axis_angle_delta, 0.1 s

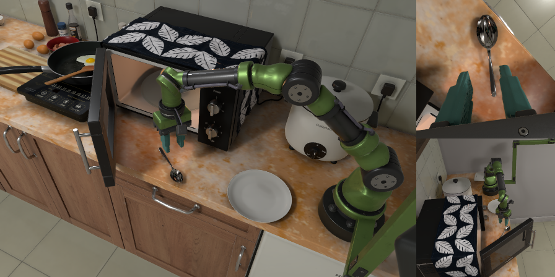R 524 120 115, -1 0 -100, 49 87 0, 36. Camera 149 651 768, 32 -65 -69, -87 -49 6

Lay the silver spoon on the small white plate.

position: 2.7 -1.2 -2.8; rotation: 0.04 -0.14 -0.99 3.5
